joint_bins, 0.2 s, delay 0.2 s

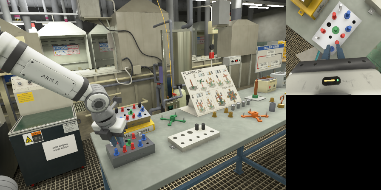R joints 6 -8 137 20 33 133, 425 -23 87, 34 17 -93, 44 -90 0, 20. Torso joints 385. Base. Camera 139 -493 415, 66 71 -26, 71 -70 -9

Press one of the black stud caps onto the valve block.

130 147 106 123 126 139 47 128 128 128 128
